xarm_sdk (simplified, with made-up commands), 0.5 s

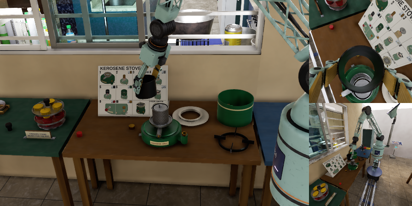R 694 -446 293, 31 -21 -93, -56 -83 0, 108. Base. Camera 439 1021 1041, 13 -86 -50, -99 -12 -5
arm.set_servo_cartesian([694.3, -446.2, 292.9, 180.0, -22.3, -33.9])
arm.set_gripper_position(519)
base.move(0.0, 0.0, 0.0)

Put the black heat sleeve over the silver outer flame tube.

arm.set_servo_cartesian([622.7, -426.8, 301.2, 180.0, -25.6, -35.9])
arm.set_gripper_position(503)
base.move(0.1, 0.0, 0.0)
